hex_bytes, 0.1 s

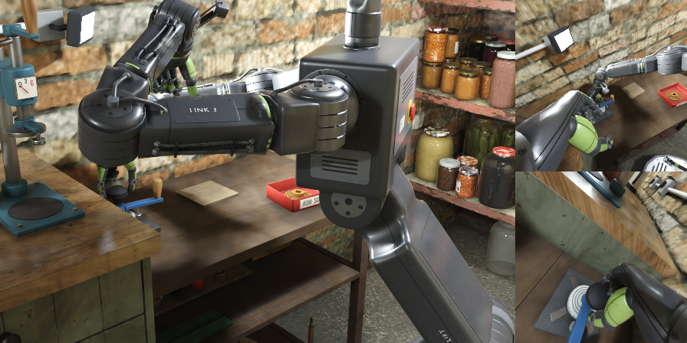R -345 640 1472, 1 100 0, -81 1 -58, 37, tips 14 11 124, 15 83 126, 6 44 74, -10 40 66, -22 39 59. L -142 347 1269, 25 95 21, 61 1 -79, 25, tips 15 -19 124, 15 -75 125, 6 -44 74, -10 -40 66, -21 -39 60. Base. Camera 750, 0 37 93, 100 -1 0

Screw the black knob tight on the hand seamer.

8008088047FB8036C0AF98008668008007A980080080080080080080080C800808800800800800800800BBD800800800800800800800800800800800800800800800800800800
